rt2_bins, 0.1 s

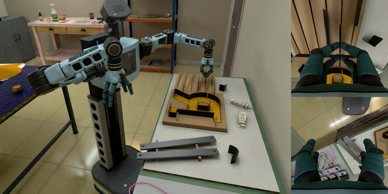R 337 -269 326, 0 0 -100, 0 100 0, 112, tips 19 -66 131, 19 66 131, -19 66 131, -19 -66 131. L 368 567 133, 0 0 -100, 89 45 0, 0, tips 19 8 130, 19 -6 130, -19 -6 131, -19 8 131. Base. Camera 957 -815 794, -56 66 -50, 77 63 -3

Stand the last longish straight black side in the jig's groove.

0 128 128 128 128 128 128 0 128 128 128 128 128 128 128 128 128 128 128 128 127 112 131 128 128 141 255 128 128 128 128 128 128 128 128 128 128 128 128 128 128 128
